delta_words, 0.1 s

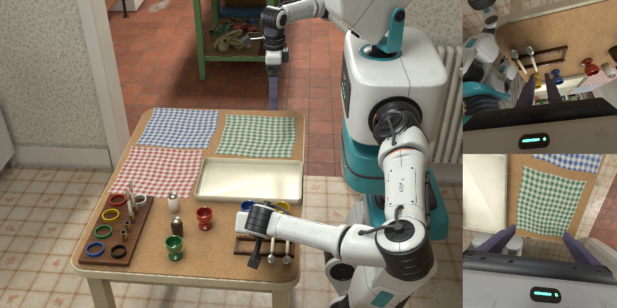R 98 848 1518, 0 100 0, 9 0 100, 128. L 49 940 998, 8 73 68, -99 -4 16, 27. Base. Camera 1017, -3 58 82, 100 5 0

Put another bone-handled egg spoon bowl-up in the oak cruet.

L right 8 down 23 near 2 tipaway 1 ccw 2 tipright 2 B500500500
